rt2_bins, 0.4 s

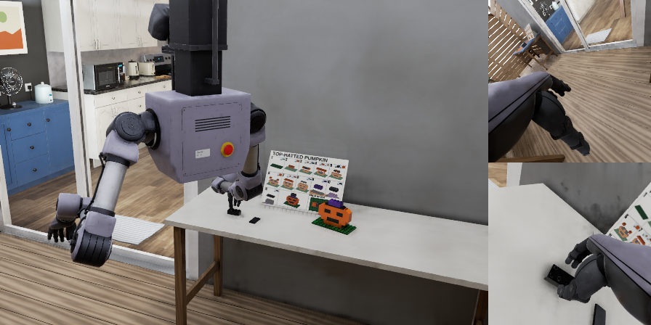R 511 -494 44, 0 0 -100, 53 -85 0, 44, tips 15 17 124, 23 76 125, 5 76 125, -11 40 66, -27 38 60. L 330 350 148, 0 0 -100, -100 0 0, 96, tips 15 12 123, 26 -105 124, 5 -106 125, -16 -106 122, -40 -102 103. Base. Camera -1213 693 929, 77 -56 -30, -58 -82 2

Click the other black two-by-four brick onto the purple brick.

0 128 128 111 128 128 128 184 128 136 128 127 119 128 128 120 128 128 128 128 128 128 128 128 128 128 128 128 128 0 128 128 128 128 128 128 128 128 128 128 128 128 128 128 128 128 128 128
